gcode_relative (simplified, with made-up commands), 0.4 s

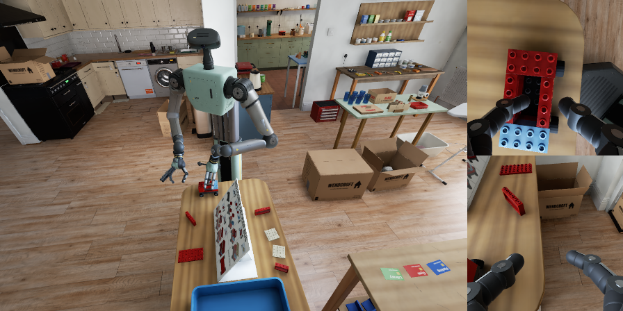R 461 -37 919, 70 44 -57, 55 -84 3, 47, tips 0 -33 144, 23 102 129, 0 31 146, -23 102 129. L 340 111 894, 27 -23 -94, -81 -58 -9, 32, tips 0 24 145, 23 -101 131, 0 -25 147, -23 -103 129. Base. Camera 1146 782 1883, -69 -40 -61, -48 88 -3

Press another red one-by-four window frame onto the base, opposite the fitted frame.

T1 G91 G1 X0.0 Y0.0 Z0.0 A0.0 B0.0 C0.0 S47.1
T2 G91 G1 X-14.8 Y-6.9 Z-5.6 A-2.5 B4.1 C-1.7 S29.9
T2 M100 (middle) 0.0 1.8 -0.9
